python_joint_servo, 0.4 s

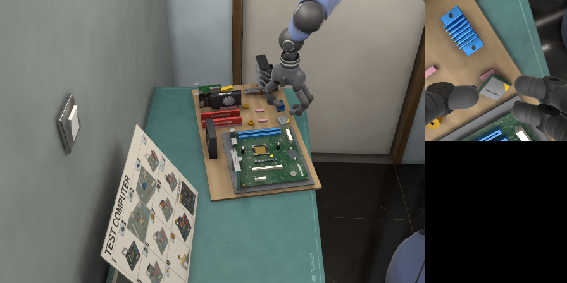R joints 130 30 -125 108 -67 28 8, 735 -158 859, 0 0 -100, -91 41 0, 35, tips 0 -29 158, 15 28 160, -15 28 160. Torso joints 425. Base. Camera 830 1218 1939, 8 -74 -67, -100 -9 -3
arm.servo_j([2.273, 0.516, -2.188, 1.888, -1.165, 0.495, 0.137])
arm.gripper.move(0.035)
arm.move_thumb(0.000, -0.029, 0.158)
arm.move_index(0.015, 0.028, 0.160)
arm.move_middle(-0.015, 0.028, 0.160)
torso.move(0.425)
base.move(0.000, 0.000, 0.000)

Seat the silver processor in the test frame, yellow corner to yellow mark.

arm.servo_j([2.240, 0.503, -2.149, 1.865, -1.195, 0.490, 0.462])
